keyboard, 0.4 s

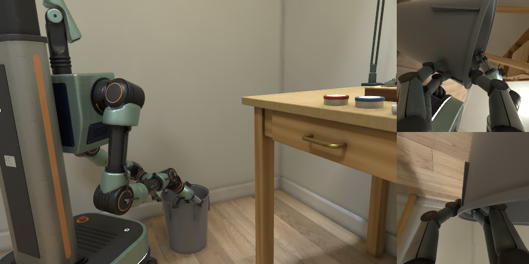R -27 605 1217, 54 74 39, -68 11 73, 0, tips 0 -7 144, 12 10 145, -12 4 146. L -201 597 1341, 75 40 -52, 39 -91 -13, 31, tips 0 13 145, 12 -41 146, -12 -30 147. Camera 855, -1 21 98, 100 5 0

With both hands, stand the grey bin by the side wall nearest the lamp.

L> x10 thumb 0 -8 -3 index 0 5 0 middle 0 5 -2
